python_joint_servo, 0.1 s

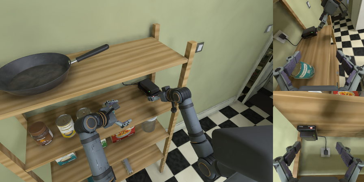R joints 23 -2 110 1 -81 -3, 652 -200 105, 79 4 -61, -6 100 0, 106. L joints 29 1 103 55 -91 111, 590 40 148, 38 -80 -46, -90 -20 -39, 106. Torso joints 885. Camera 115 210 709, 67 -35 -65, -46 -89 -1
right.servo_j([0.405, -0.032, 1.926, 0.016, -1.417, -0.052])
right.gripper.move(0.106)
left.servo_j([0.507, 0.023, 1.795, 0.955, -1.592, 1.943])
left.gripper.move(0.106)
torso.move(0.885)

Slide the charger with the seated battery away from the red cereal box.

right.servo_j([0.398, -0.040, 1.935, 0.009, -1.427, -0.054])
left.servo_j([0.507, 0.022, 1.794, 0.953, -1.592, 1.943])
